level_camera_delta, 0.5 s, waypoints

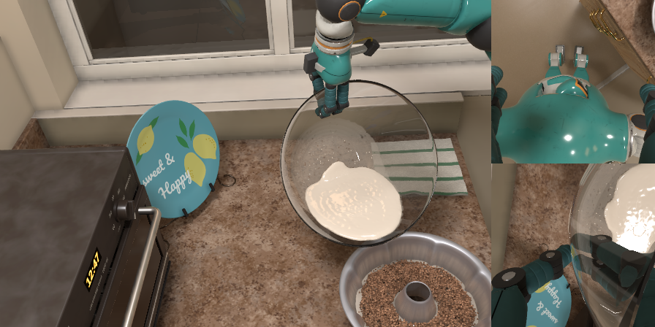R 77 572 782, -9 97 23, 34 25 -91, 0, tips 0 -7 144, 12 8 146, -12 7 146. L 508 482 331, 0 100 0, -64 0 77, 126, tips 0 75 145, 12 -74 147, -12 -74 147. Camera 1778, -8 66 74, 99 11 0

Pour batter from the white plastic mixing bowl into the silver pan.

R502498500499500500500t500522487i500485492m500485492 L501500500
